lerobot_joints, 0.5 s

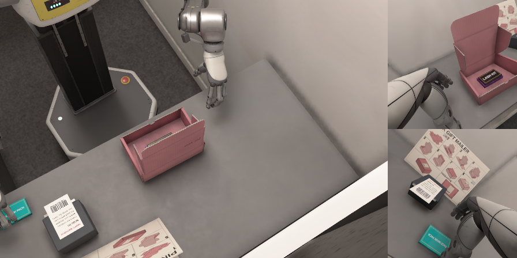R joints -9 33 9 129 25 -84 14, 454 -475 963, -1 -7 -100, 99 -10 0, 84, tips 10 1 134, 25 101 136, 6 101 136, -11 102 132. L joints 5 34 -17 136 33 -86 38, 488 219 988, -10 -26 -96, -98 16 6, 104, tips 9 10 133, 25 -112 135, 6 -112 136, -12 -113 132. Torso joints 853. Base. Camera 958 -236 2170, -29 27 -92, 59 80 5
{"right_j1.pos": -9.3, "right_j2.pos": 32.6, "right_j3.pos": 9.2, "right_j4.pos": 128.9, "right_j5.pos": 24.5, "right_j6.pos": -83.5, "right_j7.pos": 14.4, "right_grip.pos": 81, "right_thumb_x.pos": 10.4, "right_thumb_y.pos": 0.7, "right_thumb_z.pos": 134.3, "right_index_x.pos": 24.7, "right_index_y.pos": 101.0, "right_index_z.pos": 135.7, "right_middle_x.pos": 6.1, "right_middle_y.pos": 101.3, "right_middle_z.pos": 135.7, "right_ring_x.pos": -11.5, "right_ring_y.pos": 102.0, "right_ring_z.pos": 131.7, "left_j1.pos": 5.4, "left_j2.pos": 33.8, "left_j3.pos": -17.2, "left_j4.pos": 135.6, "left_j5.pos": 33.4, "left_j6.pos": -86.4, "left_j7.pos": 38.2, "left_grip.pos": 100, "left_thumb_x.pos": 8.8, "left_thumb_y.pos": 9.8, "left_thumb_z.pos": 133.1, "left_index_x.pos": 25.0, "left_index_y.pos": -112.2, "left_index_z.pos": 134.9, "left_middle_x.pos": 6.3, "left_middle_y.pos": -112.2, "left_middle_z.pos": 135.6, "left_ring_x.pos": -11.6, "left_ring_y.pos": -113.0, "left_ring_z.pos": 131.8, "t1.pos": 853.1, "forward.pos": 0.0, "left.pos": 0.0, "turn_left.pos": 0.0}

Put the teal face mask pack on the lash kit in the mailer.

{"right_j1.pos": -10.8, "right_j2.pos": 30.5, "right_j3.pos": 7.4, "right_j4.pos": 125.4, "right_j5.pos": 22.0, "right_j6.pos": -78.5, "right_j7.pos": 12.9, "right_grip.pos": 81, "right_thumb_x.pos": 10.0, "right_thumb_y.pos": 0.8, "right_thumb_z.pos": 134.3, "right_index_x.pos": 24.7, "right_index_y.pos": 101.1, "right_index_z.pos": 135.7, "right_middle_x.pos": 6.1, "right_middle_y.pos": 101.4, "right_middle_z.pos": 135.7, "right_ring_x.pos": -11.5, "right_ring_y.pos": 102.1, "right_ring_z.pos": 131.7, "left_j1.pos": 5.4, "left_j2.pos": 33.8, "left_j3.pos": -17.2, "left_j4.pos": 135.7, "left_j5.pos": 33.4, "left_j6.pos": -86.4, "left_j7.pos": 38.2, "left_grip.pos": 100, "left_thumb_x.pos": 9.1, "left_thumb_y.pos": 10.0, "left_thumb_z.pos": 133.3, "left_index_x.pos": 25.0, "left_index_y.pos": -112.5, "left_index_z.pos": 135.2, "left_middle_x.pos": 6.2, "left_middle_y.pos": -112.0, "left_middle_z.pos": 135.2, "left_ring_x.pos": -11.6, "left_ring_y.pos": -113.1, "left_ring_z.pos": 131.7, "t1.pos": 853.2, "forward.pos": 0.0, "left.pos": 0.0, "turn_left.pos": 0.0}
